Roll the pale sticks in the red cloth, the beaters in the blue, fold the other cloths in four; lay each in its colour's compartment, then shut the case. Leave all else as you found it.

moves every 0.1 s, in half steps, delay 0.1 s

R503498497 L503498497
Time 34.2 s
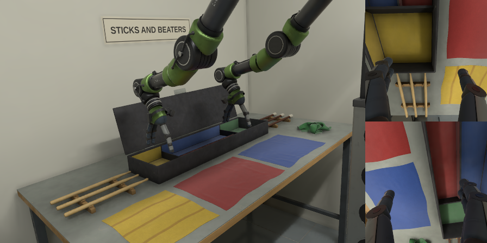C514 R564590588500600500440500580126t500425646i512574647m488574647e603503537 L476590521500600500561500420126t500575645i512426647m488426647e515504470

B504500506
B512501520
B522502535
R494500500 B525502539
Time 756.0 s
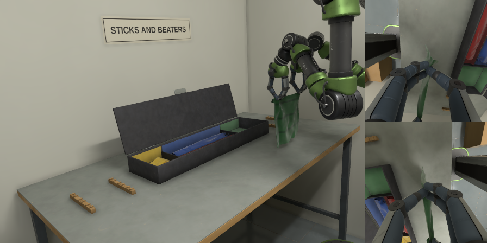C514 R644561599500600500566500425000t500496645i512504646m488505647e723555566 L607561565500600500429500571000t500508645i512498645m488496647e632555484

R490524509 L490524509
R483522517 L485524516
R482522522 L480522520
R482522522 L480522520
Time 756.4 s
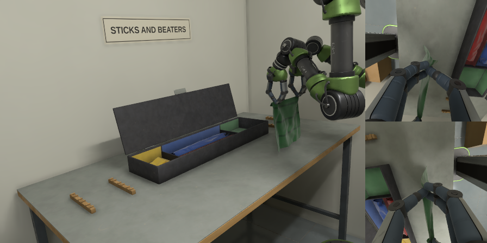C514 R642564601500600500566500425000t500496645i512504646m488505647e723555566 L605564567500600500429500571000t500508645i512498645m488496647e633555483

R482522522 L479522521
R479522521 L480522523
R479524521 L480522523
R477522523 L480522523
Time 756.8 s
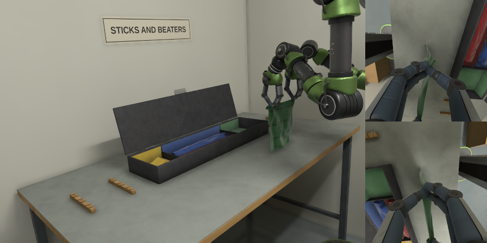C514 R638568605500600500566500425000t500496645i512504646m488505647e720555566 L602569571500600500429500571000t500508645i512498645m488496647e632555486

R479522524 L479524521
R479522524 L477524523
R480524523 L477524523
R479524521 L480524523
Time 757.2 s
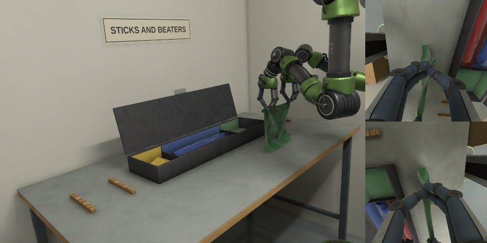C514 R634573609500600500566500425000t500496645i512504646m488505647e717555567 L598573575500600500429500571000t500508645i512498645m488496647e632555489

R479524521 L480522523
R479524521 L480524523
R479524521 L479524521
R480526520 L480526520
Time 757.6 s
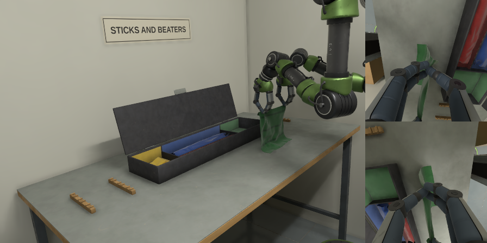C514 R630578614500600500566500425000t500496645i512504646m488505647e714555568 L593578580500600500429500571000t500508645i512498645m488496647e631555492

R482528522 L480526520
R483528520 L480528520
R483528520 L482528522
R482528519 L483528520
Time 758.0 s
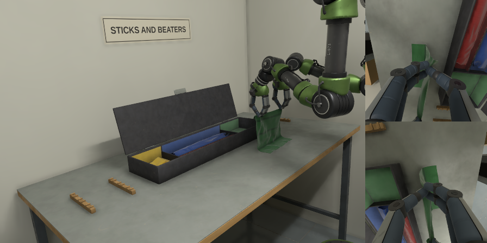C514 R627582617500600500566500425000t500496645i512504646m488505647e712555569 L590582583500600500429500571000t500508645i512498645m488496647e630555494

R480528520 L483528520
R480528520 L482528519
R480528520 L480528520
R480528520 L482528519
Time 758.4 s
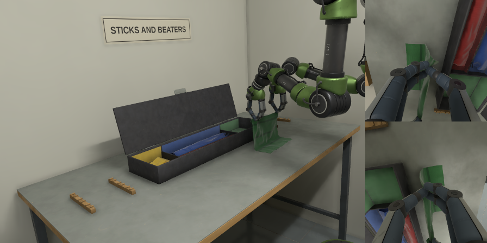C514 R623588621500600500566500425000t500496645i512504646m488505647e708555571 L586588588500600500429500571000t500508645i512498645m488496647e629555498

R482526519 L482526519
R485522516 L485522516
R489516512 L488516513
L495510507
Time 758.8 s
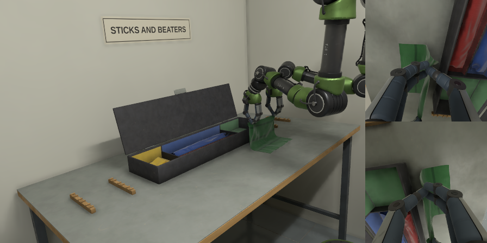C514 R620592624500600500566500425000t500496645i512504646m488505647e706555572 L584592591500600500429500571000t500508645i512498645m488496647e628555500

R499504501 L499504501
R501500499
hold
hold
hold
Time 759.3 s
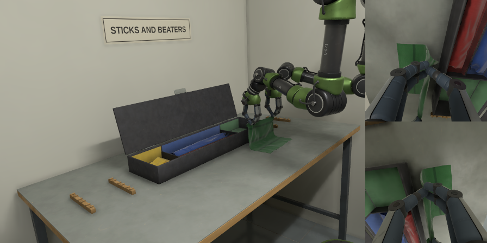C514 R619592625500600500566500425000t500496645i512504646m488505647e706555572 L583593591500600500429500571000t500508645i512498645m488496647e628555501

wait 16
R503504497 L504504496
R506510495 L507510493
R510518491500498500500 L513516488500498500500
R513522488 L518520484
R516524485501496501500 L521524481
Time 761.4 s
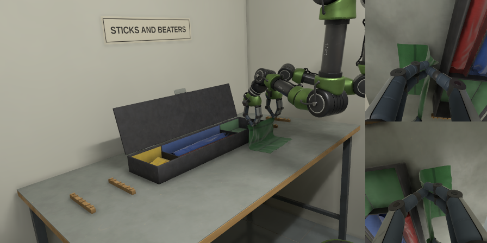C514 R621595624500600500566500425000t500496645i512504646m488505647e708555571 L585595590500600500429500570000t500508645i512498645m488496647e629555498

R518526484 L521526481501498501500
R518526484503498503500 L521526481504496502500
R518526484504498502500 L520524480
R518526484505496503500 L522524480505498503500
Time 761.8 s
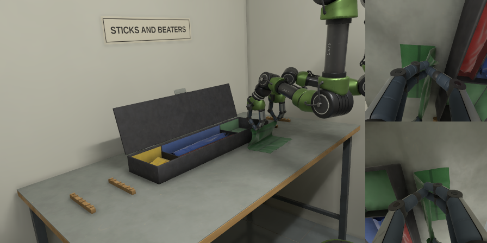C514 R623600622499600501567502426000t500496645i512504646m488505647e712555569 L588600587499600501428499569000t500508645i512498645m488496647e631555493

R517524483507496505500 L522524480504498504500
R519524483505498506500 L522524480505498506500
R519522483505498506500 L521524479507498505500
R519524483505498506500 L521524479507498505500
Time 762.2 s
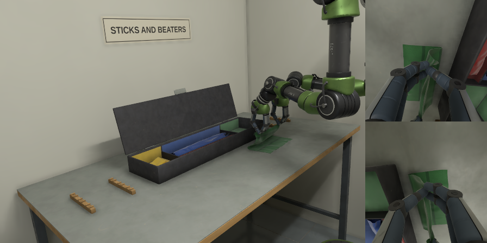C514 R626604619496600504568505427000t500496645i512504646m488505647e717555567 L591603584497600504427495568000t500507645i512498645m488496647e632555489

R517524483507498507500 L521524479507498505500
R517524483508498506500 L521524481505498506500
R515524484507498505500 L519524483507498507500
R515522487507498505500 L518524484507498507500
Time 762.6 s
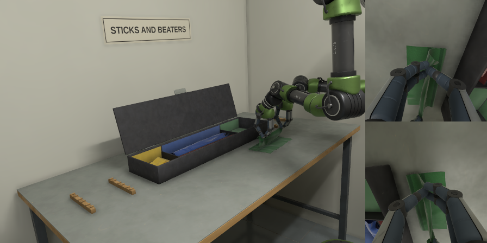C514 R629608616492599508569511429000t500496645i512504646m488505647e724554564 L595608581493599508426490567000t500507645i512498645m488496647e634555481

R515522487505498506500 L517522483508500506500
R513522488505498506500 L515522484507500505500
R512522487505498506500 L514522485507500505500
R512522487507498505500 L515522487507500505500
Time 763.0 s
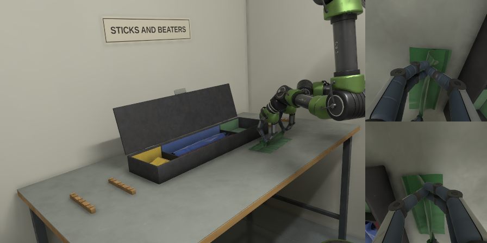C514 R631612614489599511569516430000t500496645i512504646m488505647e728554562 L597612578490599512426485566000t500507645i512498645m488496647e634554476

R513520488508498506500 L513522488508500506500
R510518491 L512520489505500506500
R509514492504500504500 L509514489504500504500
L506508495
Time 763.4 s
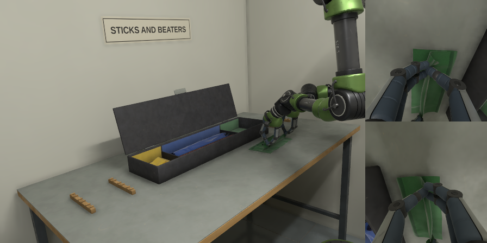C514 R633615613487598515570520431000t500496645i512504646m488505647e732553561 L599615577487598515427480565000t500507645i512498645m488496647e634553473

R503502497501500501500
R501500499
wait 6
R501500499501500501500 L501500499501500501500
R503502497507500507500 L502502496507500507500
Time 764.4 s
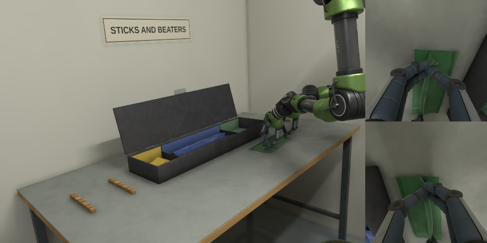C514 R633616613486598515569521431000t500496645i512504646m488505647e733553561 L599616576486598515427480565000t500507645i512498645m488496647e634553472

R506506495513500512500 L505506493513500512500
R509508492517500517500 L508508491517500517500
R508510491520500517500 L510510491522500518500
R509510489520500520500 L510510491520500520500
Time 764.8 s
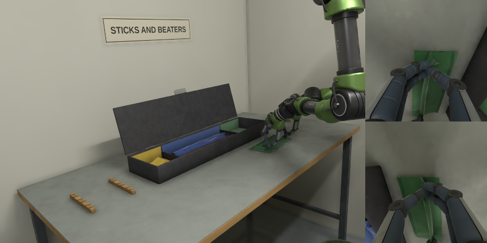C514 R633617612480596521568529432000t500496645i512504646m488505647e736552561 L600617576481596521428472564000t500507645i512498645m488496647e633552469

R506510492519500518500 L509510492519500518500
R505506493513500512500 L504506496513500512500
L503502497508500506500
R501500499503500503500t500528482
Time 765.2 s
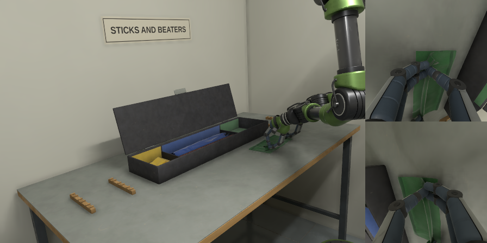C514 R634618611471590532564543436000t500496645i512504646m488505647e742550561 L601619575470590531432457560000t500507645i512498645m488496647e631551464

hold
L500500500
hold
hold
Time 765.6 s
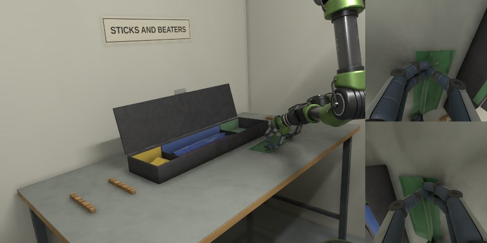C514 R634618611470590532564544437000t500496645i512504646m488505647e742550561 L601619575470590532432456559000t500507645i512498645m488496647e631551464

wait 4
R500498497499500499500t500524484i500482490m500479488 L501498499499500499500t500475485i500516491m500521488
R502498496497500497500t500509493i500494496m500493494 L503498497497500497500t500489493i500504496m500507494
R503498495496500496500t500491499i500509499m500508498 L504498496496500496500t500506499i500489500m500491498
R504498496496500496500t500484501i500515501m500514500 L504498496t500513500i500484501m500485499
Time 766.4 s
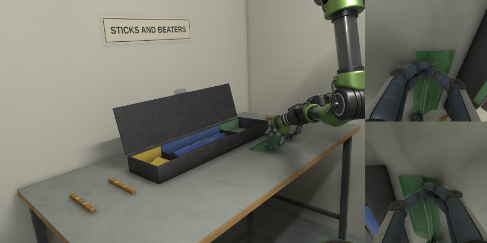C514 R635618611471590531564543436000t500495644i512505645m488506647e742550561 L601618575471590531432458560000t500507644i512497645m488495647e631551464

R504498496496500496500t500482502i500516502m500515501 L504498496496500496500t500515502i500483502m500484501
R504496496t500488501m500510501 L504498496495500497500t500510501i500489501m500490501
R503498495495500497500t500496500i500504500m500504500 L504498496495500497500t500503501i500496501
R504498496t500501500 L504498496495500497500
